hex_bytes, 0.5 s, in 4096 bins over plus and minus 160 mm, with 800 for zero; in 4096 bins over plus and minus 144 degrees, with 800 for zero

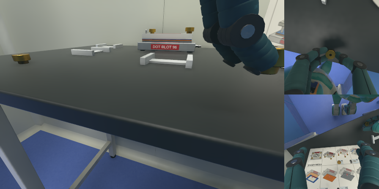R 289 -205 -15, 0 100 0, -77 0 64, 126, tips 0 -75 146, 12 74 147, -12 74 147. L 88 6 89, 0 100 1, 99 0 -11, 16, tips 0 16 145, 12 -19 147, -12 -16 146. Base. Head 40 25. Camera 52, 0 42 91, 100 0 0

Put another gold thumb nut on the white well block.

800800800800800800000800800800800800800800800800D858C76308037FF534FD8800800800800800800800800800800800800800800
